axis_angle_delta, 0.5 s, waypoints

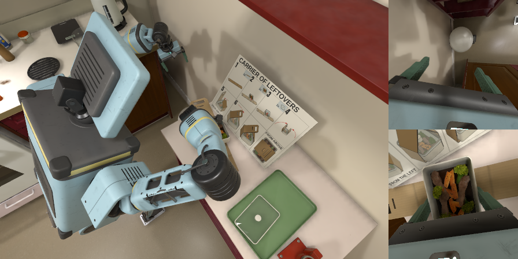R 501 -201 54, 38 -15 -91, -36 -93 1, 100. L 626 235 93, 23 -9 -97, -90 35 -25, 110. Base. Camera 199 -505 868, 28 40 -87, 78 -62 -4

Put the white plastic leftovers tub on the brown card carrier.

right position: 1.6 0.1 -1.3; gripper: 9.5
left position: 0.0 0.0 0.0
base: 0.0 0.0 0.0
